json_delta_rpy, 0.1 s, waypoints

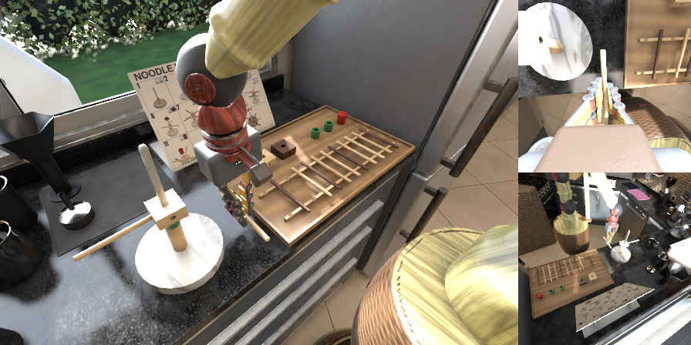R 404 242 143, 2 -10 -99, 6 -99 10, 9. Camera 115 404 536, 61 -43 -67, -58 -81 -1

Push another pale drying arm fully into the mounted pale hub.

{"arm": {"position": {"x": -48.8, "y": 90.1, "z": 19.7}, "rotation": {"roll": 4.6, "pitch": 0.9, "yaw": 0.0}, "grip": 0.00}}
